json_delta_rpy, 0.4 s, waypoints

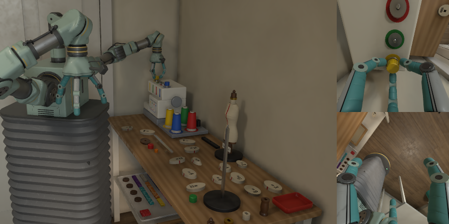R 278 -418 398, 0 0 -100, -71 -71 0, 142, tips 0 -82 147, 71 41 147, -71 41 147. L 334 734 267, 0 0 -100, -42 -91 0, 34, tips 0 25 146, 21 -12 146, -22 -13 146. Base. Camera 677 -1412 696, -12 95 -29, 99 13 3

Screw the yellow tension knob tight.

{"right": {"position": {"x": 0.1, "y": -0.1, "z": -0.1}, "thumb": {"thumb_x": 0.0, "thumb_y": 0.1, "thumb_z": 0.0}, "index": {"index_x": -0.1, "index_y": 0.0, "index_z": 0.0}, "middle": {"middle_x": 0.1, "middle_y": 0.0, "middle_z": 0.0}}, "left": {"position": {"x": 0.7, "y": 0.4, "z": -1.6}, "rotation": {"roll": -0.1, "pitch": 0.0, "yaw": -0.5}, "grip": 0.19, "thumb": {"thumb_x": 0.0, "thumb_y": -4.0, "thumb_z": 0.0}, "index": {"index_x": -2.5, "index_y": 1.5, "index_z": 0.0}, "middle": {"middle_x": 3.0, "middle_y": 2.0, "middle_z": 0.0}}}
